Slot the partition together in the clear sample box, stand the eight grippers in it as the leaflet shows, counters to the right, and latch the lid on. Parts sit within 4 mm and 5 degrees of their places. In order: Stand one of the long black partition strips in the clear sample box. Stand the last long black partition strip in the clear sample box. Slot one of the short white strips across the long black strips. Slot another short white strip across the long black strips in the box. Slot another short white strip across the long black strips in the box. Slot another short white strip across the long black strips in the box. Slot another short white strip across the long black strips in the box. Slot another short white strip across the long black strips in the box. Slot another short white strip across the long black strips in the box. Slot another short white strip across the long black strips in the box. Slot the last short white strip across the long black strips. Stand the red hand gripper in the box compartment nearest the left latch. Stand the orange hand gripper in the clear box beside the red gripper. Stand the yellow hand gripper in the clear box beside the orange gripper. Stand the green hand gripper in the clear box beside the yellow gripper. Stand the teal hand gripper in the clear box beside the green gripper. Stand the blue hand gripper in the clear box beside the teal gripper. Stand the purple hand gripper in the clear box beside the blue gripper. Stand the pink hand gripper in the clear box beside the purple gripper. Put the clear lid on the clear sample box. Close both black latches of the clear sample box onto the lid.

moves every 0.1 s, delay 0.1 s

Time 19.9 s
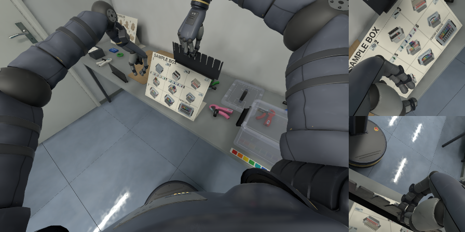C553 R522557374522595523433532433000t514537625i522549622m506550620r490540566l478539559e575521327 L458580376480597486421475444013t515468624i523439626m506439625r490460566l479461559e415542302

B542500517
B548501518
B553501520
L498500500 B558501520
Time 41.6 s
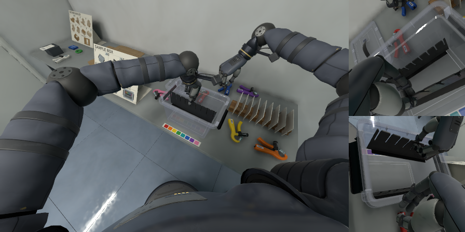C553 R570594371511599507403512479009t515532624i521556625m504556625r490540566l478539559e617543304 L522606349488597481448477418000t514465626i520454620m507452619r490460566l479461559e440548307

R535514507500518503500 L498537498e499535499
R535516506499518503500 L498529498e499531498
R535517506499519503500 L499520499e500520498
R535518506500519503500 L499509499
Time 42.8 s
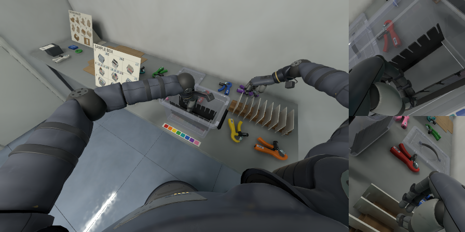C553 R613619377499600500414499551009t515532624i521556625m504556625r490540566l478539559e625551293 L521619348488597481448477417000t514465626i520454620m507452619r490460566l479461559e439560306

R502502500
hold
hold
hold
R499508500i503505500m502505500 L499503499500498502500
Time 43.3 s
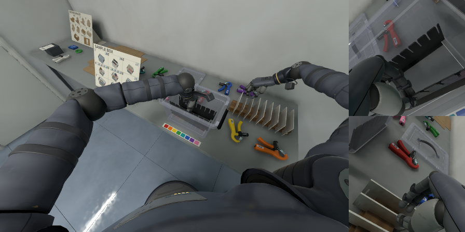C553 R614620377499600500415499552009t515532624i521556625m504556625r490540566l478539559e625551293 L521619348488597481448477417000t514465626i520454620m507452619r490460566l479461559e439560306

R498517499501501500500 L499508498499495504500
R498521499 L499512497499494505500e509508499
R499520500 L499515497499495505500e508516497
R499517500 L498516497498497503500
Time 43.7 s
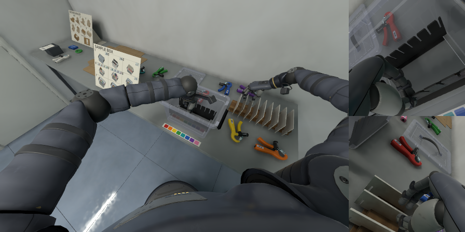C553 R613628377499600501415499553013t515532624i524560625m506561625r490540566l478539559e624554294 L520624347483596478456473414000t514465626i520454620m507452619r490460566l479461559e443564306

R499512500 L498516497498499502500
R500506500 L498515498499500501500
L499514498
L499512499
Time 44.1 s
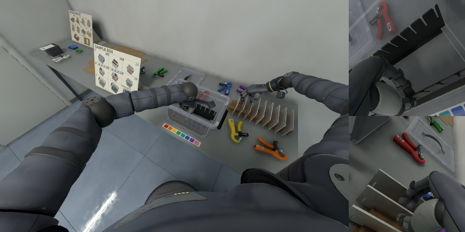C553 R613632377499600501415499553013t515532624i524561625m506561625r490540566l478539559e624555295 L520630346482595476458470414000t514465626i520454620m507452619r490460566l479461559e444567305

L500509499e502510498
L500505500
hold
hold
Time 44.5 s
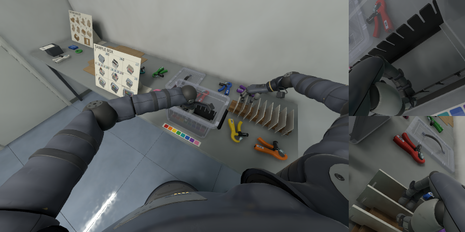C553 R613632377499600501415499553013t515532624i524561625m506561625r490540566l478539559e624555295 L520633346482595476457471414000t514466626i520454620m507452619r490460566l479461559e444571305

R500500500
Lt501506500i500495503m501494504
Lt502504499i500493503m501493504
Lt503503499i500493503
L500500500499500500500t501505499i500494502m501495502
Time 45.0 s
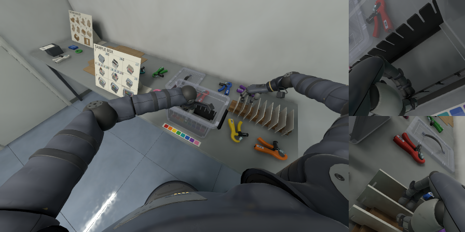C553 R613632377499600501415499553013t515532624i524561625m506561625r490540566l478539559e624555295 L520634346482595476458471414007t516469625i520448623m508446623r490460566l479461559e444571304

Lt499503500i500498501m501498502
Li500500501
Lm500501501
Li500499501
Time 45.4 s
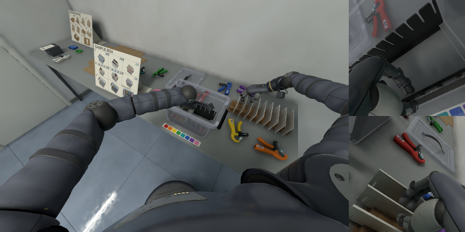C553 R613632377499600501415499553013t515532624i524561625m506561625r490540566l478539559e624555295 L520634346482595475458470415012t515472625i520447624m509444625r490460566l479461559e444571304

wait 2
Rt500505500i500496500m500495500 Lt500499500
hold
Ri500496500m500495500
Rt500504500i500496500m500495500
Rt500504500i500496500m500495500
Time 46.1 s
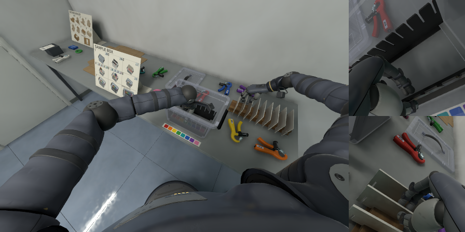C553 R613632377499600501415499553005t515537624i524557625m506556625r490540566l478539559e624555295 L520634346482595475457470415011t515472625i520447624m508444625r490460566l479461559e444571304

Ri500495500m500495500
Rt500501499i499498500m500499499
Rt500505498i499499499m500498498r500500499
Rt501510496i499498498m499496497r500500497l501500497
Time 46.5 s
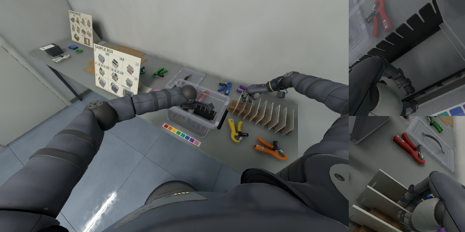C553 R613632377499600501415499553000t515538625i524553626m506553626r490540566l478539559e624555295 L520634346482595476458470415011t515472625i520447624m508444625r490460566l479461559e444571304

hold
R499495500i499497499r500500497 L500496499
R499486500t501508498r500500497l501500498 L500488499
R500477500l501500498 L501477502
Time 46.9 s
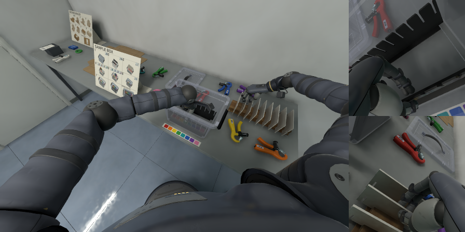C553 R613631377499600501415499553000t515539624i524554625m506553625r490540563l479539557e624555295 L520633346482595475457470415011t515472625i520447624m508444625r490460566l479461559e444570304

R500470499r500500497l500500498 L502468505
R497462499r500500497l500500498 L502462508t500499500m499501499
R494454500 L497458511501501498500t500497500i500498501m499501500
R488450501r500501498l500501498 L487458515501503496500t500497500e485478503
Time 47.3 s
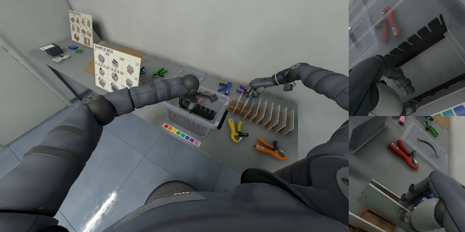C553 R613618377499600501415499553000t515539624i523554625m506553625r490540560l479539554e626551291 L520620348482595476457470415011t515472625i520447624m508444625r490460566l479461559e445564306

R481448501 L474461519500505494500t500497500e473471502
R473451501 L466464520500507493500i501499500m499500500e467471500
R467456501t500508497m500496498r499501499l500501499e499489502 L461468520499510494500e467480497
R462462502499500501500 L461472520499511495500e472486496
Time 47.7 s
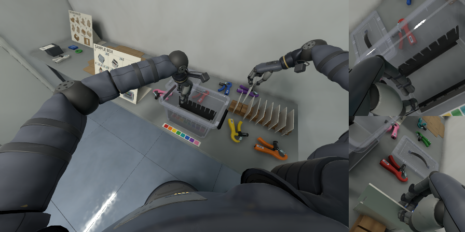C553 R605596378499600501415499553000t515539624i523554625m506553625r491541558l479540552e627547289 L511603356487597478449474418008t515468625i521445625m507444625r490460566l479461559e435553307

R457467502500499503500 L463475521498511496500m499500500e480490496
R453471500r500501499l500501499 L469481518498508498500
R452473499500500502500 L478487513499504500500
R451476497500500502500 L487494507m499500500
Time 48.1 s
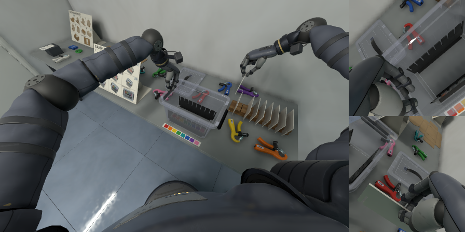C553 R587582378497600501415497552000t515540624i523554625m506553625r490541557l478541552e626544291 L496593364490597477436476427008t515468625i521444625m506444625r490460566l479461559e426549305

R450478494500500502500r500501499 L495497502
R449483490e494492508 L499499500500500500500
R448488486501500501500e495491506 Lm499500500
R448494482501500501500e495493506
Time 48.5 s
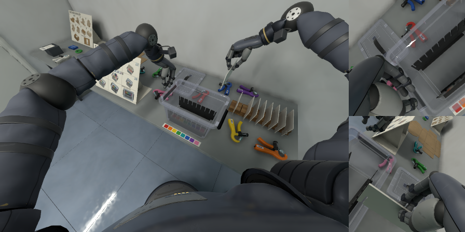C553 R565573376495600501415495553000t515540624i523554625m506553625r490542556l478542551e623541295 L492591366489597477435476428008t515468625i521444625m505444625r490460566l479461559e425548305

R450500478e496496505
R452506476e495498507
R453512474500500500500e494497508
R458520475e493499509
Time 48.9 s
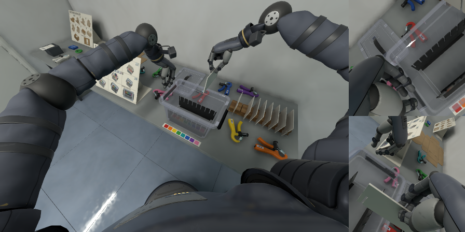C553 R543572367494600502415494553000t515540624i523554625m506553625r490543556l478542551e621538298 L492591366489597477435476428008t515468625i521444625m504444625r490460566l479461559e425548305

R465529478501501499500e494501508
R476536485e494504508 L500500500
R490540493e497509505
R499542499e500511502
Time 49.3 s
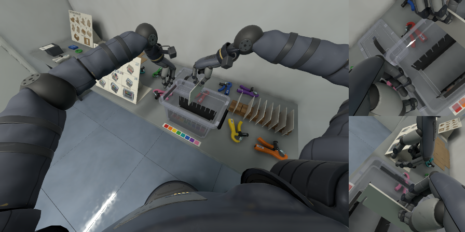C553 R527586358496600503416495553000t515540624i523554625m506553625r490543556l478542551e618540303 L493591366489597477435476428008t515468625i521444625m504444625r490460566l479461559e425548305

R501543500
R500536500
R500527500
R500516500
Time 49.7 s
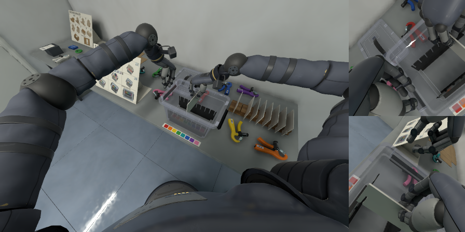C553 R527602357496600503416495553000t515540624i523554625m506553625r490543556l478542551e617543303 L492591366489597477435475428008t515468625i521444625m504444625r490460566l479461559e425548305

hold
hold
hold
hold
